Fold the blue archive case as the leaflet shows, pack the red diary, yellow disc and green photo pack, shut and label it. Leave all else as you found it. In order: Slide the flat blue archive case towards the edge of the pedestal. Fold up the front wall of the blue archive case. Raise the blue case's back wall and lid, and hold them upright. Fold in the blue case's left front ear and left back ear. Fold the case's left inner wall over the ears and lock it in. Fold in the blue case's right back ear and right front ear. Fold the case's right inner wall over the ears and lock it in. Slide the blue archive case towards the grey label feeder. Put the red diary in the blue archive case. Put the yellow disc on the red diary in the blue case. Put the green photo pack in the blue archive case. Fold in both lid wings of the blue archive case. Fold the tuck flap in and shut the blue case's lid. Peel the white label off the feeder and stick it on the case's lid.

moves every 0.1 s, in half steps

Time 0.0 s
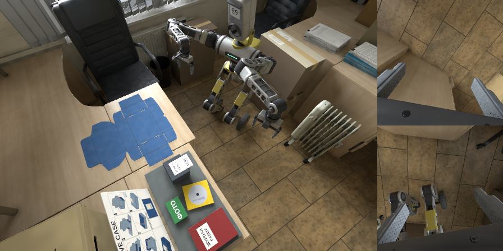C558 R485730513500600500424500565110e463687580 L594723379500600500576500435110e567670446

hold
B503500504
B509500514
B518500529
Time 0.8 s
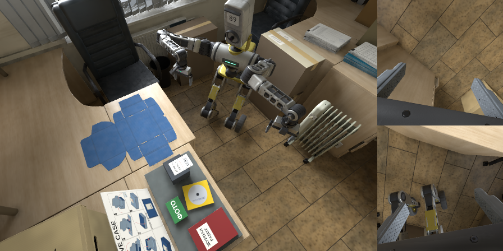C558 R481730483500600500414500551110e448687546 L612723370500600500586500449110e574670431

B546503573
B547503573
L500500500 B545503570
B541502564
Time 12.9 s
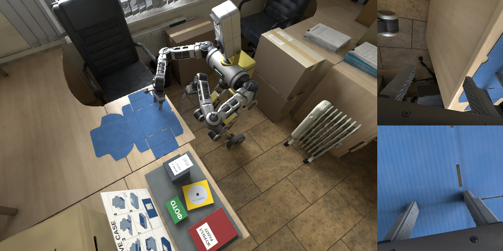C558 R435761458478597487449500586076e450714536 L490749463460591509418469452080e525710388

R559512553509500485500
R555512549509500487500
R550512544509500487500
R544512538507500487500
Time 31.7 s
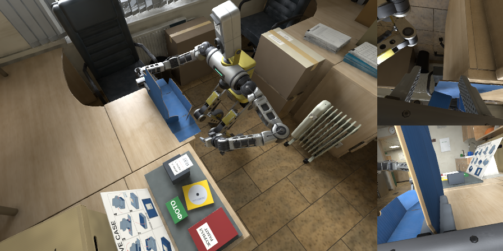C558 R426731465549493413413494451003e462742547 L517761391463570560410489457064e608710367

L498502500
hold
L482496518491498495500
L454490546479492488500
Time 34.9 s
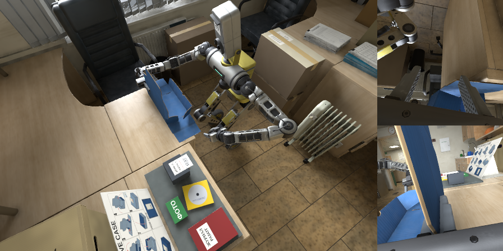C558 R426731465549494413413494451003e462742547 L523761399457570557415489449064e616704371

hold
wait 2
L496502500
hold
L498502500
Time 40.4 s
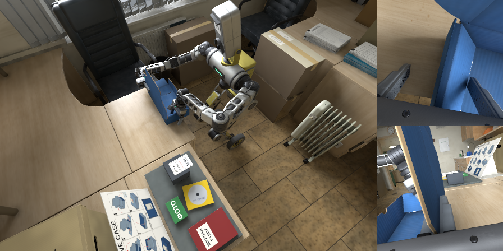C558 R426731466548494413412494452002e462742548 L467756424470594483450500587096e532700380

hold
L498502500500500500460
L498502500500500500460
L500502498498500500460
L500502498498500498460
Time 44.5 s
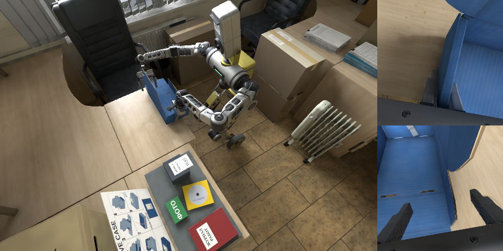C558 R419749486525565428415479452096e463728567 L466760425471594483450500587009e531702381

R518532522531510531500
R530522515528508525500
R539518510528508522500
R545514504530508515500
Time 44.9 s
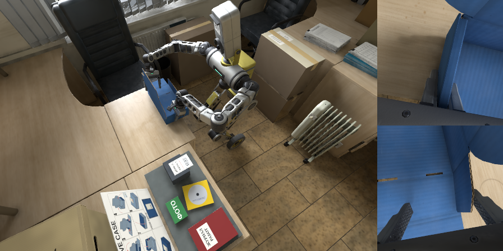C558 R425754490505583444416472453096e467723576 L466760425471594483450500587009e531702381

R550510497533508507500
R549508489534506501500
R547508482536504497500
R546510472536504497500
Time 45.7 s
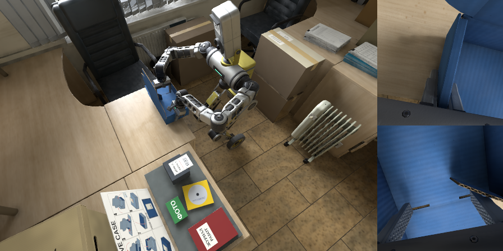C558 R444758479495599488413490451096e456726553 L466760425471594483450500587009e531702381

R473498529495498494500e506472544
R449496577485498487500e526472588
R449498597485498487500
R457498598487498489500
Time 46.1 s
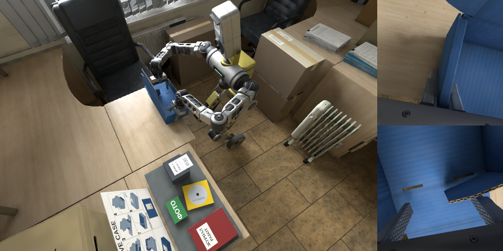C558 R437757491501598482413492451096e460721566 L466760425471594483450500587009e531702381

R470500589489500491500
R495502577493500493500
R526504562497500494500
R544506538501500494500
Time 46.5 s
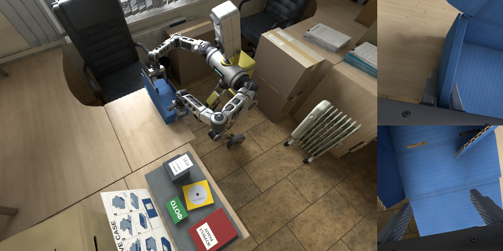C558 R435757508507597476413494451096e469715581 L466760425471594483450500587009e531702381

R543504510
R530502481502500498500
R518502456
R495502442502500500500
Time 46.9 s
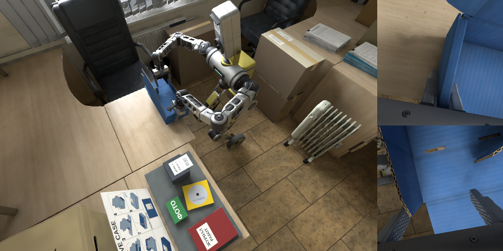C558 R442758505509597477413496451096e470715581 L466760425471594483450500587009e531702381

R466502441502500502500
R458498442501500506500
R474496438501500510500
R500498432505500510500
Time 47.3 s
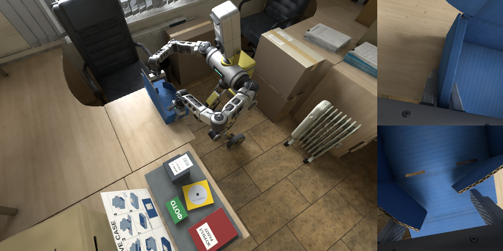C558 R436758492505598479413494450096e461721568 L466760425471594483450500587009e531702381

R525502425513502505500
R537504426518502502500
R540504432516502501500
R538502434512500501500e479500426
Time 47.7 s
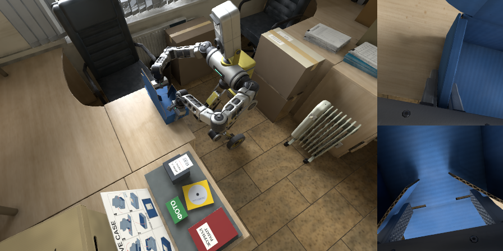C558 R442758477502599489413497451096e455724551 L466760425471594483450500587009e531702381

R538502436510500501500e482486431
R517500470502500502500e490480475
R484500528492500497500
R462498572483500494500
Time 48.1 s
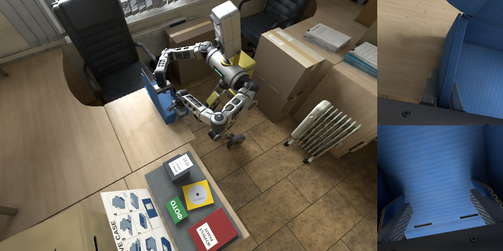C558 R446758472502600491413497451096e453722546 L466760425471594483450500587009e531702381

R455498582479500492500
R462496586479498492500
R470496589477498492500
R483496594473498490500
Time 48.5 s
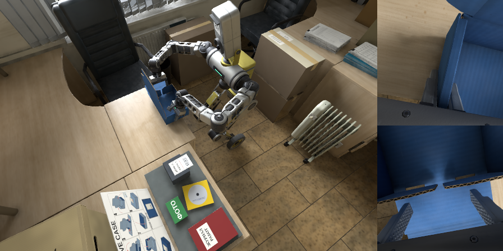C558 R438757491508597475413495450096e461719569 L466760425471594483450500587009e531702381

R499494600471498487500
R509494602469496487500
R511494601469496487500
R511502601471498487500
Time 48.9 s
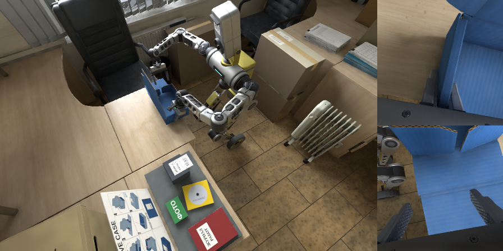C558 R439756512517587454414491450096e478707590 L466760425471594483450500587009e531702381

R511510601471498487500
R511520599473496486500
R511528597473496486500
R511524575479498488500
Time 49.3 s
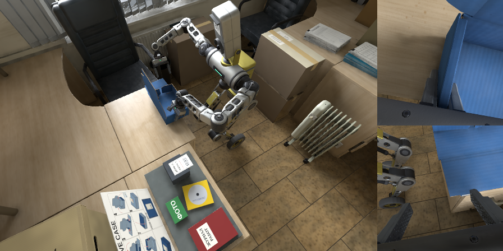C558 R441760534526574438413489451096e488695597 L466760425471594483450500587009e531702381

R505512536
hold
hold
hold
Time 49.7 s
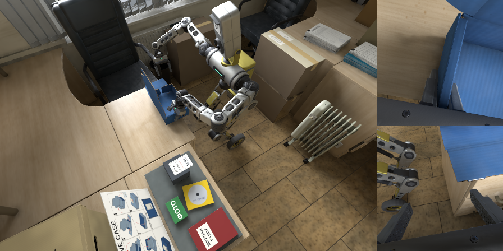C558 R442761539528570435413490451096e489695597 L466760425471594483450500587009e531702381

hold
hold
R502500498
hold
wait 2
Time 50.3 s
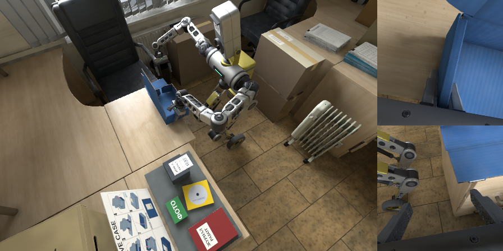C558 R442761538528570435413490451096e489695597 L466760425471594483450500587009e531702381

R507528493500500498500
R517550484502500498500
R520542476502502498500
R518516474
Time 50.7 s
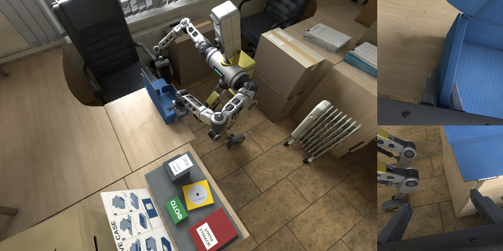C558 R445768535529570435413491451096e488696596 L466760425471594483450500587009e531702381

R516498474
R512484475500500498500
R510462477498498498500
R510440473496498498500
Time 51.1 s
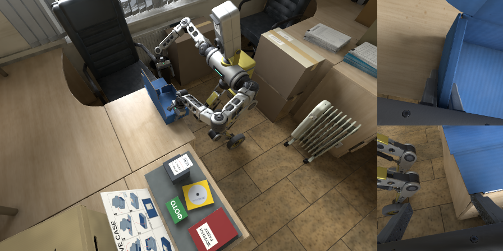C558 R447765531529570435413491452096e489695597 L466760425471594483450500587009e531702381

R504426459
R501422448
R500426436502498500500
R503438423506500503500
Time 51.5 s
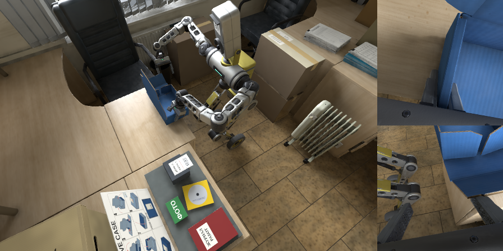C558 R448750522529570434413491452096e490694597 L466760424472594483449501586009e531702381

R512452413513500507500
R516462414521500510500
R521472418525500514500
R525482421530502517500e426562443
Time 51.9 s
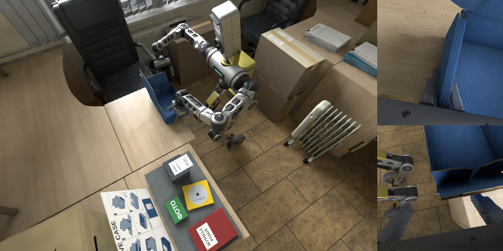C558 R451740503523581446413492451096e479705591 L466760425471594484450500587009e531703381

R526488429532504519500e420556421
R524492434532504519500e419546405
R518496438530504517500
R517498440528504516500
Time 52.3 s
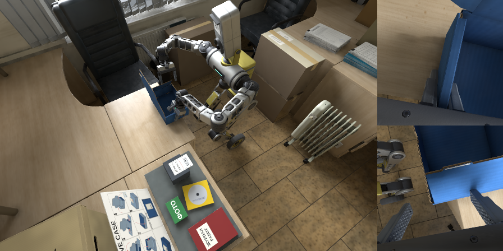C558 R456738489509594466413491452096e462715572 L466760425471594483450500587009e531702381

R515504440523502512500
R511514445517500508500
R508524455513500505500e477496442
R509532467510500503500e486494461
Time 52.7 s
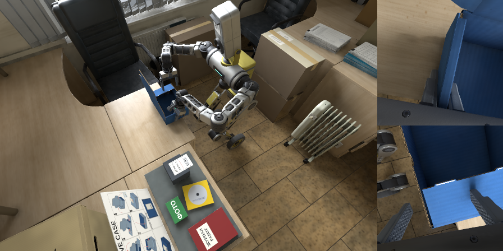C558 R458740477501598480413491452096e454716554 L466760425471594483450500586009e531702381

R508536481506500501500e494498482
R507540493504496504500e500508500
R506548518503484514500
R503552538502466524500
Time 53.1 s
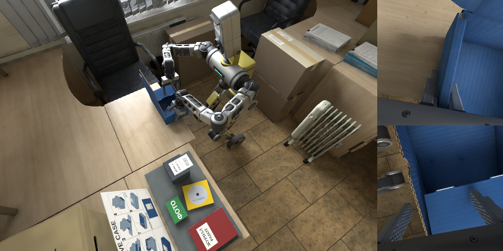C558 R460748476495599483416487448097e454717553 L466760425471594483450500587009e531702381

R501544550505448528500
R497534553511434527500
R490520545516428523500
R481508536518426518500
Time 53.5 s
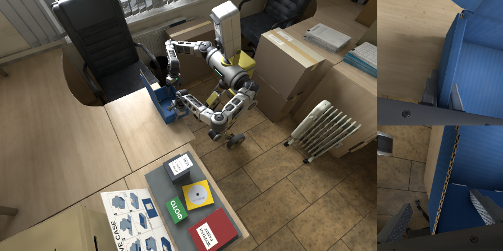C558 R459755486483597484452478415097e458717565 L466760425471594483451500587009e531702381

R468502519520426518500
R454502502520426520500
R442504485518426522500
R433506474518426522500
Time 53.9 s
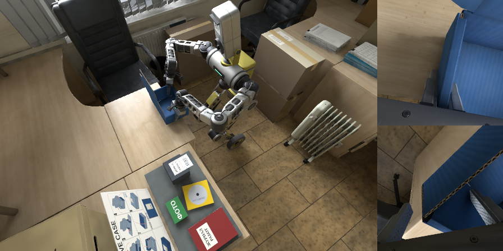C558 R450755487477596486507487401097e459715566 L466760425471594483450500587009e531702381

R422506461516430523500
R420508455514440521500
R445506469507464513500
hold
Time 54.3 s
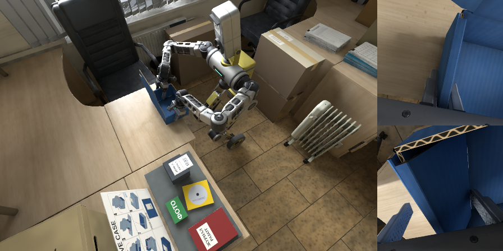C558 R436757479471594484548500412097e456716560 L466760425471594483450500586009e531702381

hold
hold
R500500500500500500460
R498500500500500500460
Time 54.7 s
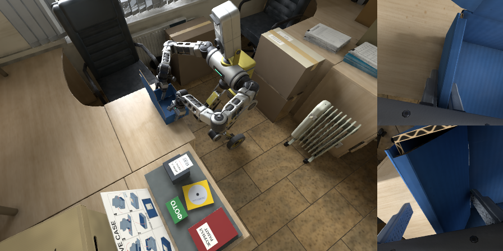C558 R436757479470594483549500413097e456716560 L466760425471594483450500587009e531702381

R498500502500500500460
R498502502502500500460
R500502502502500500460
R495502507502502502477
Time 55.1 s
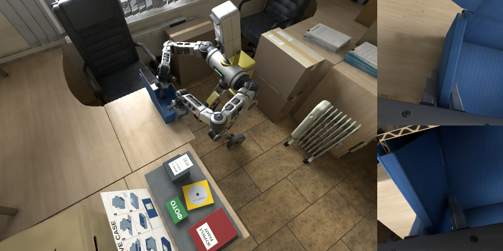C558 R436757478471594482550499413026e456716560 L466760426471594484450500587009e531702382

R495502507
hold
hold
hold
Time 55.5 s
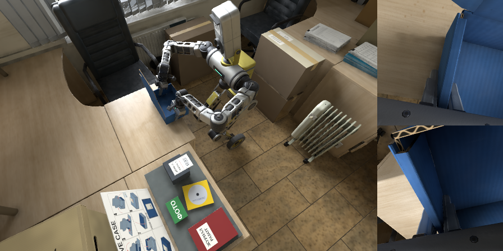C558 R435756480470594482549499413010e456716560 L466760425471594484450500587009e531703381

hold
hold
R500512498502502500496
R500526498502500500500
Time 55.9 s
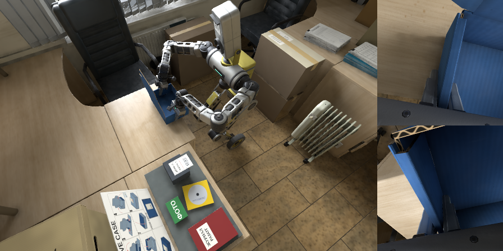C558 R435756480470594483549500413009e456716560 L466760425471594484450500587009e531703381

R498542498
R496556496502500498504
R498556496
R498544498
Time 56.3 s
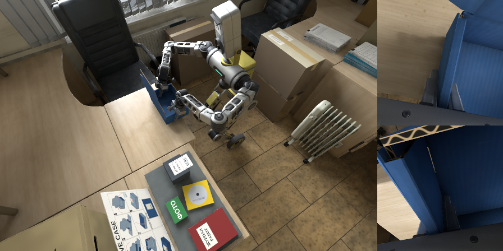C558 R435760479471594483550500413010e456717560 L466760425471594484450500586009e531703382

R498530498
R498516498
R498508498
hold
hold
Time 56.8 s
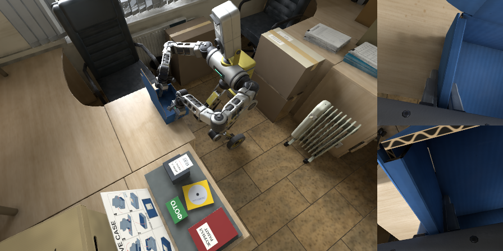C558 R435760479471594483550500413009e456717560 L466760425471594484450500586009e531703381

R498504496 L498504496
R497500492 L495498494
R499494472e490496475 L495492472
R503488447e481496450 L499488450
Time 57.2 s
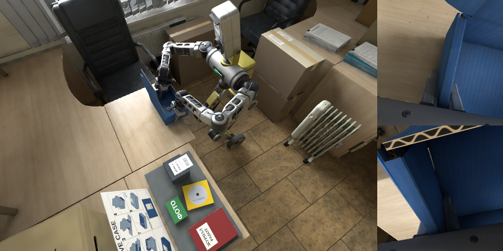C558 R435759476471594483550500413009e455717558 L466759421471594483450500587009e532702380

R505490427 L504490429
R504496417 L505496421
R506498411 L506498415
R505498407 L506500411
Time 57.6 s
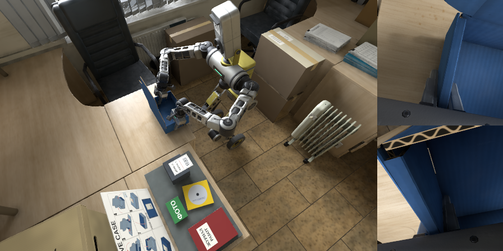C558 R436758458471594484550500413009e451718540 L467758404471594483450500587009e541702373

R505500405 L505500407
R505500405498498502500 L506502409e542498478
R506504409 L506504413e537498483
R506510415 L504508417500500500500e533504485
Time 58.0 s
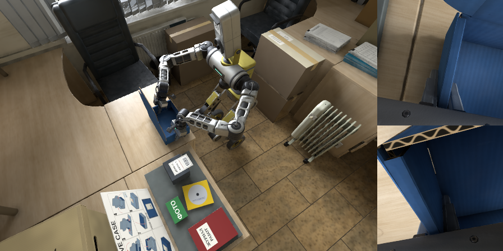C558 R437759438471594483550500413009e451718521 L468758384470594483450500587009e551702368

R505512423 L503512427e527508489
R504510437 L502510440e519506492
R502508462 L501508466e510502497
hold
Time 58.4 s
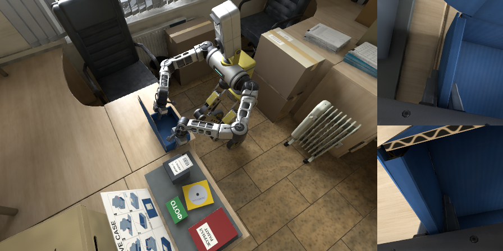C558 R437760427471594484550501414009e455717508 L469760373471594483450500587009e555703367

L498506500
hold
R500502500500500500500 L500502500500500500500
hold
R500500500
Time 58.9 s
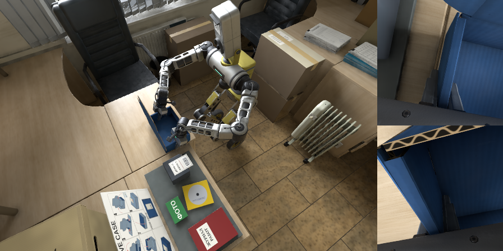C558 R437760427472595484550501414009e455717507 L469760373472594483450500586009e555703367

L498500500
R500500500 L500500500
hold
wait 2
R500500500500500500521 L500500500500500500521
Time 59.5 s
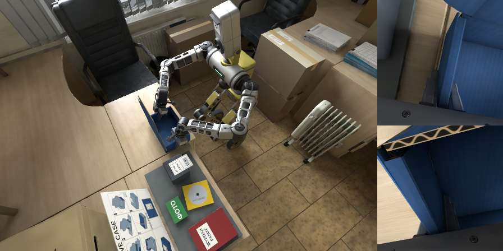C558 R437760427471594484550500414009e455717507 L469760373471594483450500586009e555703367

hold
hold
hold
hold
R506482503498500502500 L504484504498500502500
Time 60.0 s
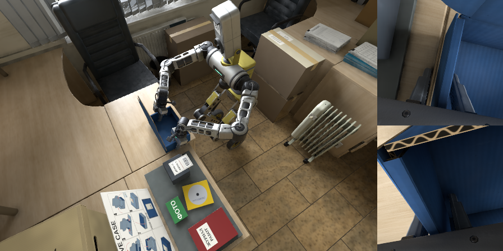C558 R437760427472594484550500414030e455717507 L469759373472594483450500586030e555703367

R515452511 L513454511
R524420516498500502500 L522422516
R528400516498498502500 L526406516500500502500
R531404513489490509500 L531404513493500513500
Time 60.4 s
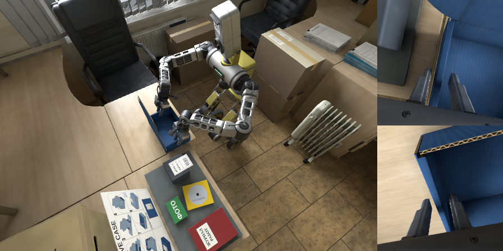C558 R441748429470594482551500414030e453711509 L472748376470594483450500587030e559697365

R535418511476478518500 L541412512484498526500
R537438511468468527500 L547424510477498538500
R537450509465466529500 L547436506472498547500
R537458505463464530500 L547444506470498549500
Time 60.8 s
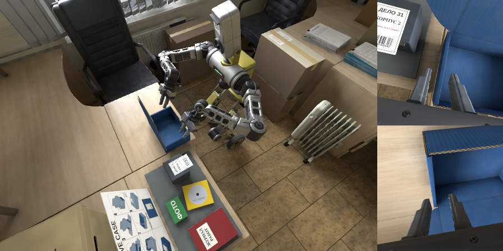C558 R450730432461581456568493427030e450709521 L483728378447579468449500586030e575694363

R537458505463464530500 L547444508470500549500
R539456506463464530500 L537458507479500536500
R541456506463464530500 L516482505
R539458508463464530500 L502498500498500502500
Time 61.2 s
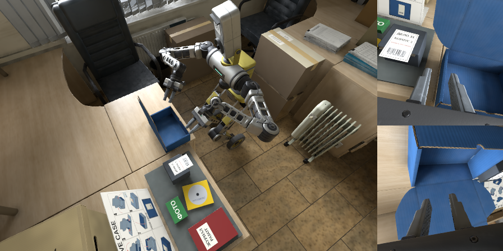C558 R458720433461554426586494450030e450714536 L490719379430557458448499586030e588697362

R541456508463464530500
R533466507472474523500 L500502500
R514486503487488511500
R502498500
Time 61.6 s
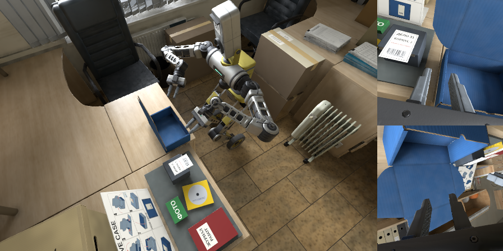C558 R465714435469532410595500468030e452717546 L490719379430557458448500586030e588697362

hold
R500500500
hold
hold
L502498498
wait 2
